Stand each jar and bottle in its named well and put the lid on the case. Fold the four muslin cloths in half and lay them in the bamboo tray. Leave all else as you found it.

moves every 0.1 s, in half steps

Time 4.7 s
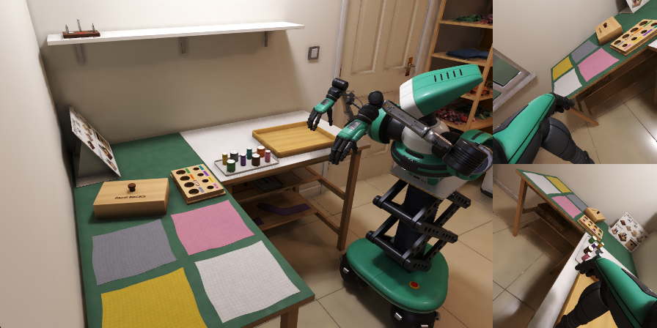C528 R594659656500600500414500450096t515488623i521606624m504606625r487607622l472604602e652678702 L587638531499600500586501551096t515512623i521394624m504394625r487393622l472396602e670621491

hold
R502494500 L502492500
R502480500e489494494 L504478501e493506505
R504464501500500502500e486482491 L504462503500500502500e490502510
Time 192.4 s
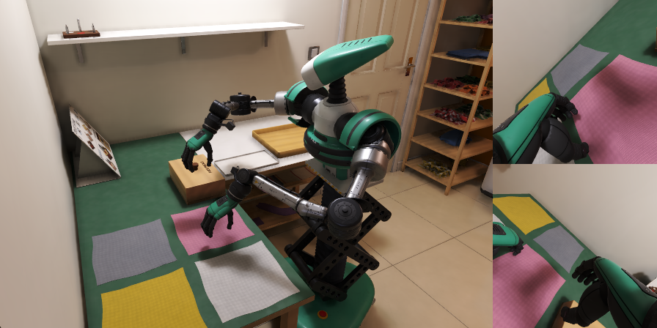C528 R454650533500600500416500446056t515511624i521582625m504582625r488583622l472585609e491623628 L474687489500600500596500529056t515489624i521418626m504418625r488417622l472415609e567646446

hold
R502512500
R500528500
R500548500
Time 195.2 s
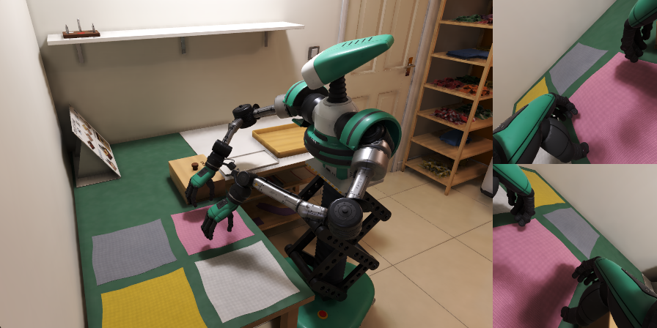C528 R454690534500600500416500446056t515511624i521582625m504582625r488583622l472585609e496637630 L474691489500600500596500529056t515489624i521418626m504418625r488417622l472415609e568647446

R500530498 L502530500
R500526498500498500500 L502530500
R500522498 L500524500
R502516498 L500516500
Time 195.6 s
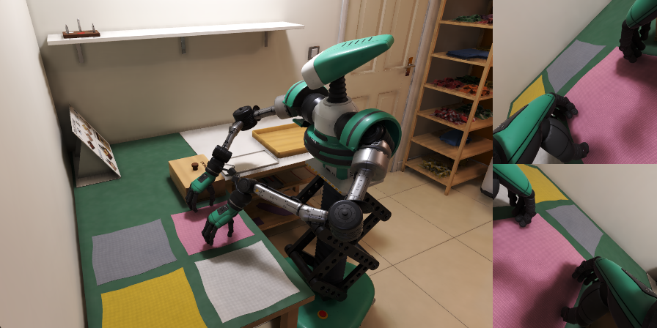C528 R454695533500600500417500445056t515511624i521582625m504582625r488583622l472585609e497639629 L474696489500600500596500529056t515489624i521418626m504418625r488417622l472415609e569649447

R502510498 L500510500
R500506500 L502506500
L502504500
R500502500 L500504500
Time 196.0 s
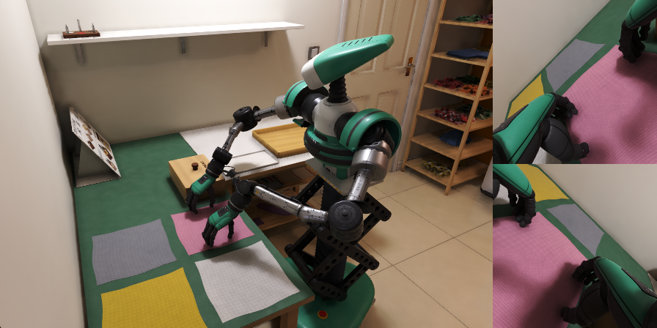C528 R454697533500600500417500445056t515511624i521582625m504582625r488583622l472585609e497640629 L474698489500600500596500529056t515489624i521418626m504418625r488417622l472415609e569650447

R500504500 L500504500
R500504500 L500504500
hold
hold
R500502500 L500502500
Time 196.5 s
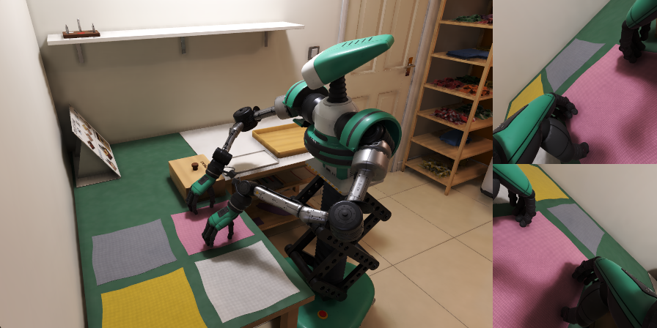C528 R454697533500600500417500445056t515511624i521582625m504582625r488583622l472585609e497640629 L474698489499600500596501529056t515489624i521418625m504418625r488417622l472415609e569650447

R500504500 L500504500
hold
Lm500499500
Li500499500
hold
R500500500
R500502500
R500504500
hold
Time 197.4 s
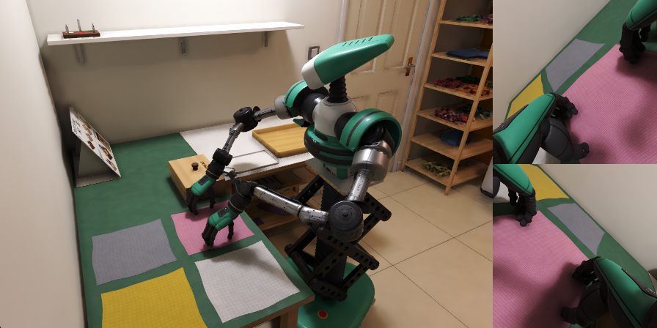C528 R454698533499600500417500445056t515511624i521582625m504582625r488583622l472585609e497641629 L474698489499600500596501529056t515489624i521418625m504418625r488417622l472415609e569650447

R500506500
hold
Lt499500500
Rt500501500m501501500 Lm500499501
hold
Rt500503500i500497500m500498500r500497500l500498500 Lt500497500i500502500m500502501r500502500l500503500
Rt500508500i500496500r500494500l500494500 Lt500492500i500504500m500502500r500506500l500507500
Rt501517498i500492499m500496500l500494500 Lt501484498i500508499m500504499
Rt501525496i500489499m500493499r500496500 Lt501480497i500511499m500507499r500505500l500505500
